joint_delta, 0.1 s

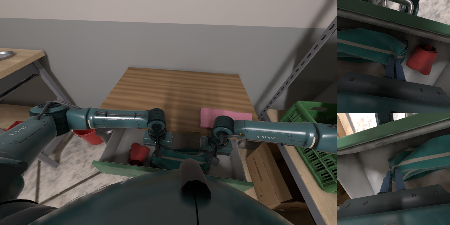R joints 72 37 -104 108 -109 73 -105, 365 -131 748, -7 -1 -100, -1 100 -1, 11. L joints 61 32 -91 107 65 -83 77, 362 94 752, -6 0 -100, 0 100 0, 3. Torso joints 367. Base. Camera 108 12 1294, 67 10 -73, 15 -99 0

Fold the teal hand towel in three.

R483493492481484484496489 L484495492482483517494497
